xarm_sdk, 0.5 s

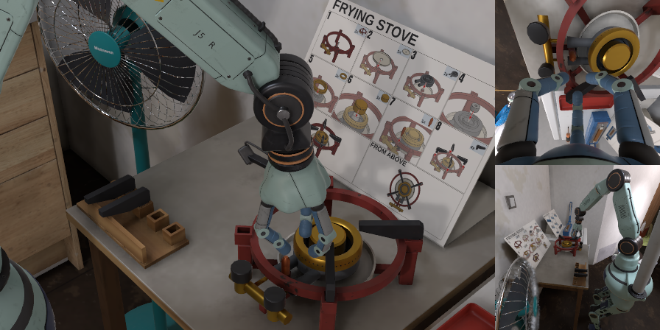R 419 -184 148, 12 -3 -99, 98 -19 12, 30, tips 0 -24 147, 20 12 147, -20 12 146. Base. Camera 3 -892 909, 34 72 -61, 90 -43 -1
arm.set_servo_cartesian([418.7, -184.4, 147.8, 173.1, 0.7, 79.1])
arm.set_gripper_position(182)
arm.move_thumb(0.0, -23.6, 146.7)
arm.move_index(19.8, 11.7, 146.6)
arm.move_middle(-19.9, 11.6, 146.2)
base.move(0.0, 0.0, 0.0)

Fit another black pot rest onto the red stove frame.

arm.set_servo_cartesian([374.0, -98.7, 135.7, 164.8, 10.4, 110.3])
arm.move_thumb(0.0, -23.5, 146.7)
arm.move_index(19.7, 11.9, 146.6)
